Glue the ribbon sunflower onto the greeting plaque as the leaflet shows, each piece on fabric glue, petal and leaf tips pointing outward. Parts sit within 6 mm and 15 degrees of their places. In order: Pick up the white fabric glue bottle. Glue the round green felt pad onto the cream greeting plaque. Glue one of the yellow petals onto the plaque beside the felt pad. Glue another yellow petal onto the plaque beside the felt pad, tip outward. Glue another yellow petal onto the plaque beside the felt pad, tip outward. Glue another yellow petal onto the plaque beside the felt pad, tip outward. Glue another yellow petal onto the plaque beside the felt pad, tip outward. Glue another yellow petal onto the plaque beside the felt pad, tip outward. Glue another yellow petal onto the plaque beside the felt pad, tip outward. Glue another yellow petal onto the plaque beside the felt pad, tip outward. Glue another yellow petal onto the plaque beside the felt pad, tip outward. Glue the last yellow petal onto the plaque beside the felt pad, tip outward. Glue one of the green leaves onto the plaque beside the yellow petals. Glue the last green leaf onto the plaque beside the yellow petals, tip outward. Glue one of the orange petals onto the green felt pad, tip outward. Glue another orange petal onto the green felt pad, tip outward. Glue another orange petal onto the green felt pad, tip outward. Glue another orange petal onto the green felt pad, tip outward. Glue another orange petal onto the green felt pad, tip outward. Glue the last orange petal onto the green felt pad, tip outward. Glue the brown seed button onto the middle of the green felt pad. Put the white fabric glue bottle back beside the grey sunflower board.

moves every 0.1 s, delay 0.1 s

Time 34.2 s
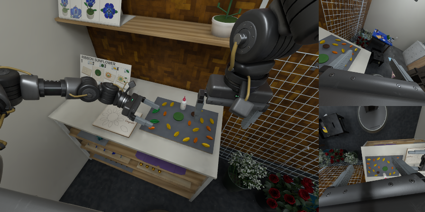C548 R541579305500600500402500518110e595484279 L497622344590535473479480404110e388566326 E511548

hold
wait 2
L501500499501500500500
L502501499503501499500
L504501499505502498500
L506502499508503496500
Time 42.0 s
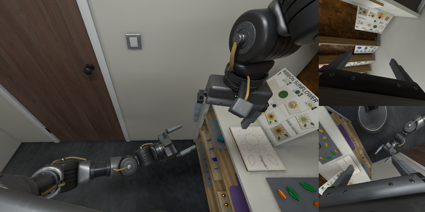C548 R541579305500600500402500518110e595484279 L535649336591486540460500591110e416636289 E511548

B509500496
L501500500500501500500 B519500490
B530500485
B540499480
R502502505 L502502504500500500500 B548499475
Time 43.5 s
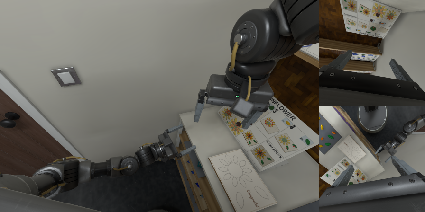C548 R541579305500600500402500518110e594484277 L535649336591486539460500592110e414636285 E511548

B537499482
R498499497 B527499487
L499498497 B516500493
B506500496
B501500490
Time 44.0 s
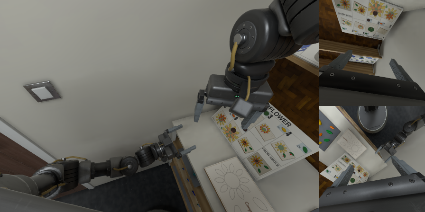C548 R541579304500600500402500518110e594484278 L535649336591486539460500592110e415636288 E511548

B499500476
R502500499 L501500499 B500500460
B500500447
L504501501 B500500437
B500500429
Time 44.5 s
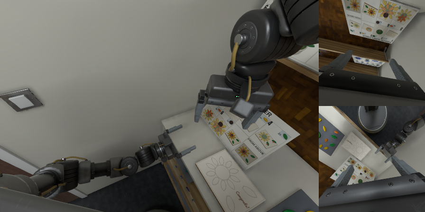C548 R541579305500600500402500518110e593484281 L535649336591486539460500592110e414636287 E511548

R500499498 B500500426
B500500426
B500500429
L500500500 B500500437
B500500447
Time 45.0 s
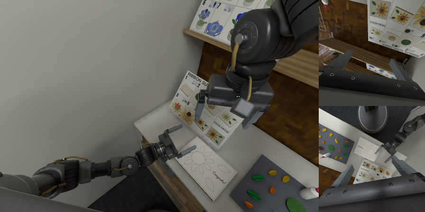C548 R541579305500600500402500518110e593484282 L536649336591486539460500592110e414636287 E511548

B500500459
B500499474
R498500500 L498500500
R497500501 L497500500
hold
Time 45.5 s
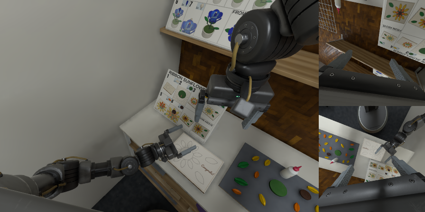C548 R541579305500600500402500518110e595484279 L535649336591486539460500592110e416636289 E511548

hold
hold
hold
B500500500
L501500500
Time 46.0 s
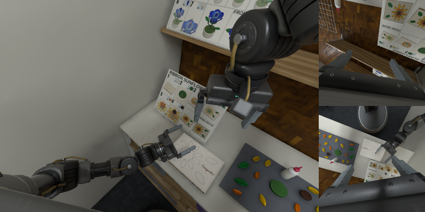C548 R541579305500600500402500518110e594484280 L535649336591486539460500592110e415636289 E511548

L503500499e502497507
L506500498e505493515
L508499498499500500500e507489522
L508500498e509486526
L505500498e509484529
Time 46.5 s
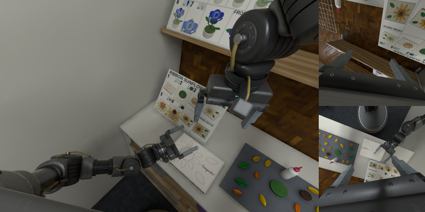C548 R541579305500600500402500518110e595484280 L538649336591486539460501592110e417634294 E511548

L501501499e508482529
L497500501e507483526
L495500503501500500500e506484521
L496499502e504488515
L498499501e503493508
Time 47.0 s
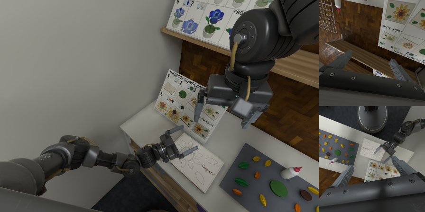C548 R541579305500600500402500518110e595484279 L537649336591486539460500592110e421626306 E511548

hold
hold
L500500500
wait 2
R500501500499501501500
R500505502497503504500
R501510505494507509500
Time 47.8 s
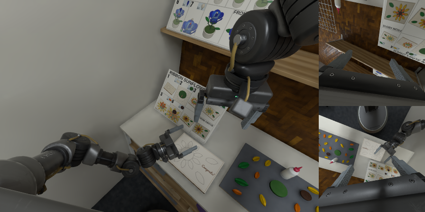C548 R541579305500600500402500519110e595484280 L537649336591486539460500592110e422625308 E511548

R504517509491512514500
R507523512487517517500
R512530514484521520500e551551512
R516537514482525522500e557560506
R523545514481528522500e561568499
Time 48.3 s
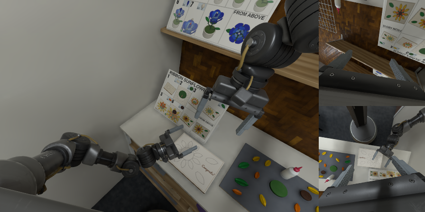C548 R543588309476596486410484541110e611499286 L537649336591486539460500592110e421625308 E511548

R530551512480530521500e560573491
R537557507480531519500e556574482
R541561501480532517500e550570473
R543562494481530513500
R542558488483527510500
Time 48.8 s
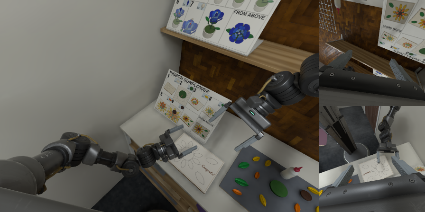C548 R557613314437575479449480584110e638533280 L537649336591486539460500592110e421625308 E511548

R537550485486523507500
R530540485489518504500
R521527487493512502500
R510514493496506501500
R503504498499502500500
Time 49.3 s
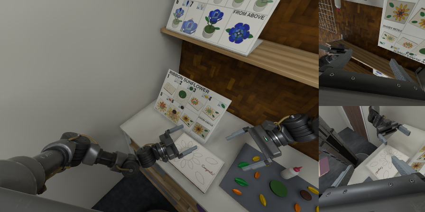C548 R574635308423563489483497599110e650553266 L536649336591486539460500592110e421625308 E511548

hold
hold
hold
R500500500
R507504504500504499500
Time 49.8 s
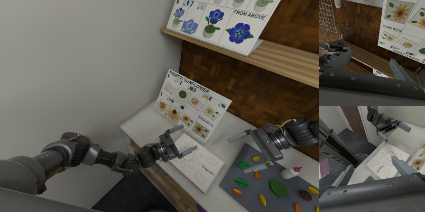C548 R575636307423563489485498599110e651553265 L537649336591486539460500592110e421625308 E511548

R526512514499514497500
R557524525497528494500
R592535528495540492500
R623542520494549489500e518513448
R642543502493553488500
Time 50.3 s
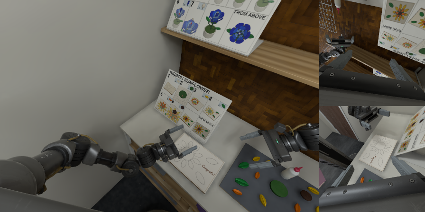C548 R594644315427568511517502599110e656557255 L537649336591486539460500592110e422625308 E511548

R645538483493552487500
R627528470494544488500
R591516470496531491500
R549507481498517495500
hold
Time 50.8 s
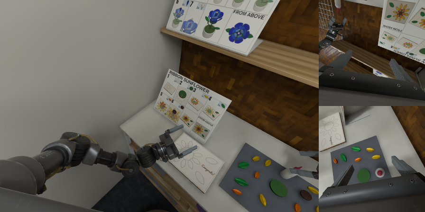C548 R654660309463581546580502561110e660561231 L536648336591486539460500592110e421624309 E511548

hold
R499500501500500499500
R500500500
E497500
E479502
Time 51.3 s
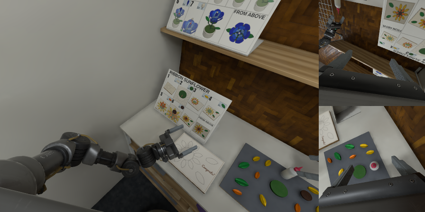C548 R659661307468582547583500556110e661561228 L537649336591486539460500592110e421624308 E511548

E448505
E414508
E390510
E382511
E394510
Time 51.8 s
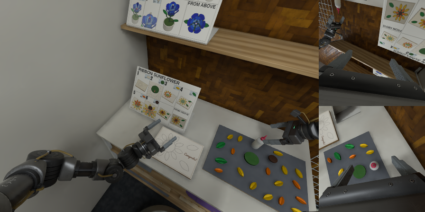C550 R630660350456582536563500578110e654561275 L504648342576486564435500576110e402624282 E494549

E423507
hold
hold
hold
hold
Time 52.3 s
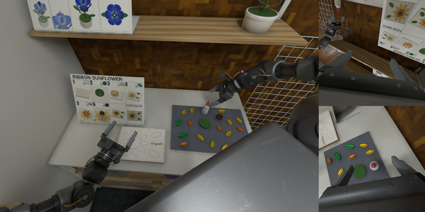C552 R574659390445582516528500596110e625560331 L461647335545486588411500546110e390623240 E471551

hold
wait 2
R499505500500500500460
R499510500500500500460
R498517500500500500460
R498521500500500500460
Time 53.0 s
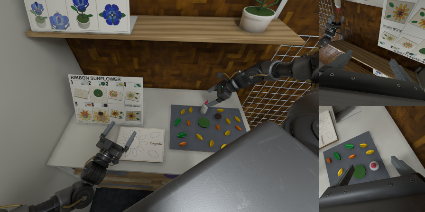C552 R573661391445582516528500596100e624561332 L460647335545486588411500545110e390623240 E471551

R498521500500501500460
R498516500
R499511500
R500508500
hold
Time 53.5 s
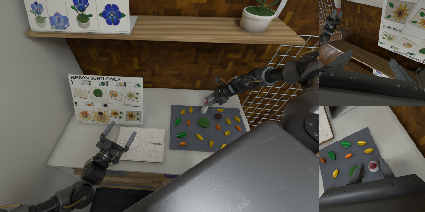C552 R572670391445582516528500596046e620565335 L460647335545486588411500545110e390623240 E471551

hold
hold
R500500499500500499465
hold
hold
